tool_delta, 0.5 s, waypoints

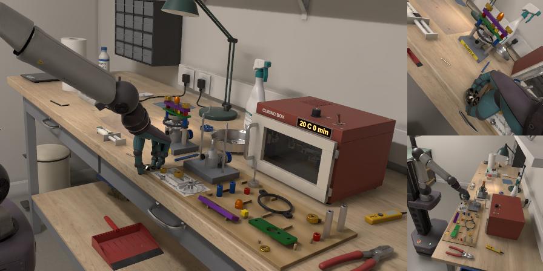R -115 442 1066, 0 100 0, 58 0 82, 43, tips 15 17 125, 24 75 125, 6 75 125, -10 41 58, -21 40 53. Base. Camera 456, 2 31 95, 100 -7 0

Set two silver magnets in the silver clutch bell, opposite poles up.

R509504496501500518485t501509499i499494499m500495499r499503498l500501498 B501500500
